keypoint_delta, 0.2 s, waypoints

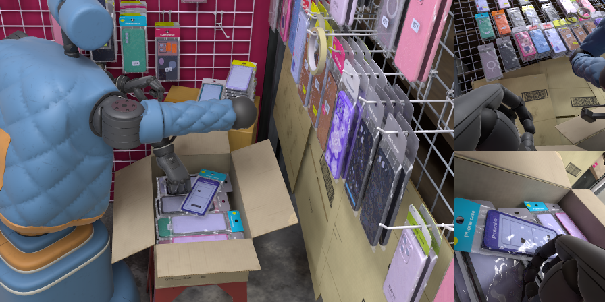R -90 1132 1287, -4 100 6, 64 7 -77, 0, tips 17 40 106, 24 52 107, 6 45 64, -14 43 56. L -163 955 1522, 73 57 -37, -63 78 -4, 0, tips 17 -39 107, 24 -50 109, 6 -44 71, -13 -40 63. Camera 1684, 3 60 80, 100 -6 0

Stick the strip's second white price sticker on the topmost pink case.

R500502501498500498499500499t501502499i500499500m500500500r500500501 L500500500t500499500i500502499m500500500r500500500
